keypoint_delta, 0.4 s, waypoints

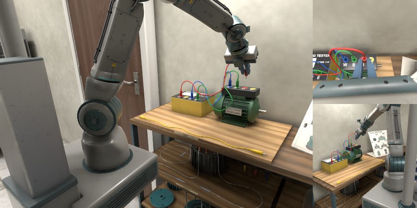R 361 155 836, 45 74 50, 78 -6 -63, 10. Camera 406, -2 31 95, 100 6 0

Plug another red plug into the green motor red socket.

R506536519514490501497494512
